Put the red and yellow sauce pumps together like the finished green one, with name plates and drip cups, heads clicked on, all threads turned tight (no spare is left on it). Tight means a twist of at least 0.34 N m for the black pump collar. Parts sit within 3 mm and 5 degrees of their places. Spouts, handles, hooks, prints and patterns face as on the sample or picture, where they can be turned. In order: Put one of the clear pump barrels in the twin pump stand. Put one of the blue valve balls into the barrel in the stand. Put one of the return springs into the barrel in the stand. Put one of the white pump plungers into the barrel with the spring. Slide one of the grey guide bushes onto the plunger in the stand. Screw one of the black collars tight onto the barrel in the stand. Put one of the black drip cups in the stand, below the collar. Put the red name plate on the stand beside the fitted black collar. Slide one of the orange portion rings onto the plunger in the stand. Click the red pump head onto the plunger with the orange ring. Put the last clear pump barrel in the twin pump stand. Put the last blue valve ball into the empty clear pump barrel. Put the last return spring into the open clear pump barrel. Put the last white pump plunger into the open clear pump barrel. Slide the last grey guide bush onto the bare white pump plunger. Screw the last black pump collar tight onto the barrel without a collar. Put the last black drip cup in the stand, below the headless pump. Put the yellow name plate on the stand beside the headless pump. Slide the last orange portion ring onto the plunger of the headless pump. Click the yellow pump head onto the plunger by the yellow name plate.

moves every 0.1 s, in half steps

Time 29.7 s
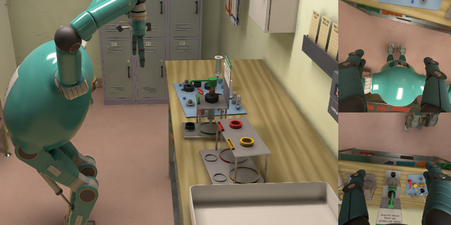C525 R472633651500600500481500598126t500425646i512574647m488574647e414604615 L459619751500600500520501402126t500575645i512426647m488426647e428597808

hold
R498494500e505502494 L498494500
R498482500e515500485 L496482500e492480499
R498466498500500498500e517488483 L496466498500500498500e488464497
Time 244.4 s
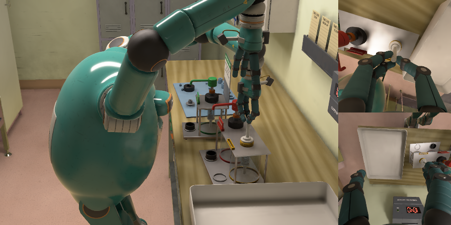C525 R551604514500600500487500599126t500425646i512574647m488574647e489573483 L564656568502600507537506407000t500509645i512489647m488496645e530600630

L500522500
L500528500t500496499
L498526502
L498524502
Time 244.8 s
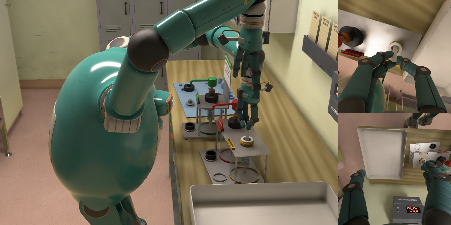C525 R551604514500600500487500599126t500425646i512574647m488574647e489573483 L564662568501600507537506407000t500510646i512489647m488496645e531603631

L500518500
hold
hold
L500506500
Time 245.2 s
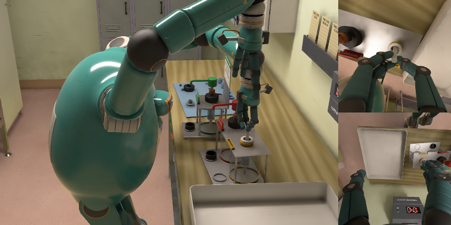C525 R551604514500600500487500599126t500425646i512574647m488574647e489573483 L564663568502600507537506407000t500510646i512490646m488496645e531603632

hold
hold
hold
hold
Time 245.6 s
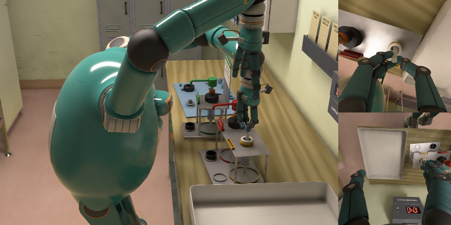C525 R551604515500600500487500599126t500425646i512574647m488574647e489573483 L564663568502600507537506407000t500510646i512490646m488496645e531604631

hold
hold
hold
hold
hold
hold
Lt500494498i500508498
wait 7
L500504500t500497498i500506498
Lt500499499i500502499
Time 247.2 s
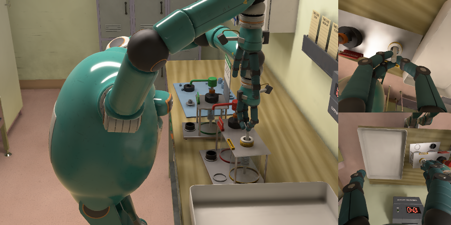C525 R551604515500600500487500599126t500425646i512574647m488574647e489573483 L564663568502600507537506407000t500509646i512489647m488496645e531603631

Lt500501500i500499500m500499500
Lt500502500i500498500m500497500
Lt500503500i500497500m500496500
Lt500505500i500496500m500495500
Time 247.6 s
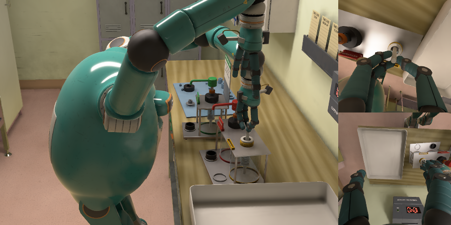C525 R551604514500600500487500599126t500425646i512574647m488574647e489573483 L564664568502600507537506407005t500512645i512486647m488493645e531604631

Lt500508500i500494500m500491501
Lt500506500i500497499m500491501
Lm500493502
Lm500496501
